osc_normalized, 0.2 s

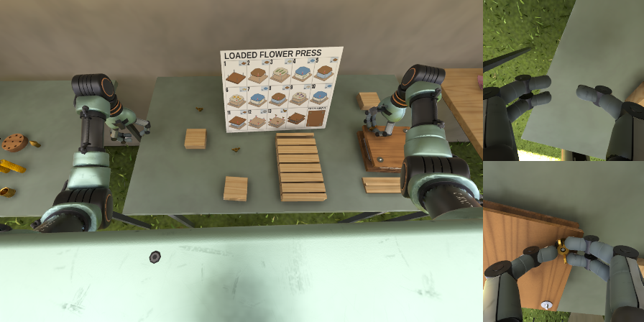R 551 -526 60, 0 0 -100, 98 20 0, 9, tips 0 -16 130, 12 10 131, -12 11 131. L 534 377 72, 0 0 -100, 35 -94 0, 30, tips 0 24 130, 12 -23 131, -12 -23 131. Base. Camera 117 -2 683, 45 -1 -89, -3 -100 0

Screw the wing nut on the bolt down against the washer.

[-0.001, 0.001, -0.022, 0.000, 0.000, -0.222, 1.00, 0.000, 0.087, -0.043, 0.000, -0.023, -0.029, 0.000, -0.063, -0.029, 0.000, 0.000, 0.000, 0.000, 0.000, 0.000, 0.52, 0.000, 0.000, 0.000, 0.000, 0.000, 0.000, 0.000, 0.000, 0.000, 0.000, 0.000, 0.000]
